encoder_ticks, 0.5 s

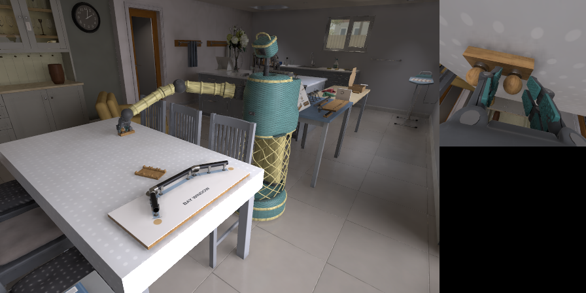R joints 102 45 39 49 79 72 -74, 871 -830 793, -8 -70 -71, 99 -11 0, 52. Torso joints 538. Base. Camera 1713 1032 1483, -68 -61 -40, -68 74 2
3203,2561,2496,2600,2949,2866,1207,52,538,0,0,2048

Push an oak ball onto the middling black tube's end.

3204,2562,2494,2604,2946,2865,1212,7,538,0,0,2048
